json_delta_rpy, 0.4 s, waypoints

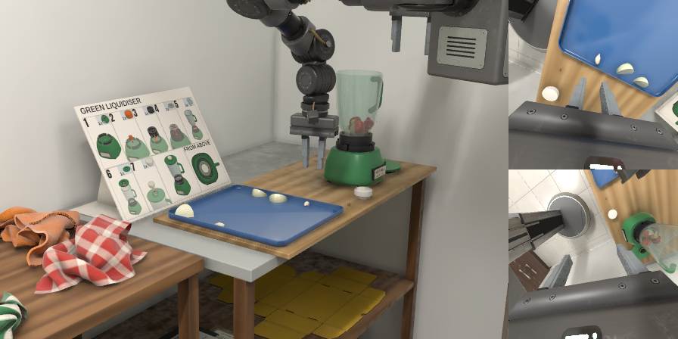R 320 39 405, 0 0 -100, 98 17 0, 82. L 446 221 120, 0 0 -100, 78 62 0, 26. Camera -840 1143 534, 83 -49 -26, -50 -86 1

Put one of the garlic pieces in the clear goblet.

{"right": {"position": {"x": -0.2, "y": 0.5, "z": 0.1}, "rotation": {"roll": 0.0, "pitch": 0.0, "yaw": -0.1}}, "left": {"position": {"x": -13.9, "y": 26.6, "z": -47.8}, "rotation": {"roll": -0.3, "pitch": -0.4, "yaw": 0.5}}}
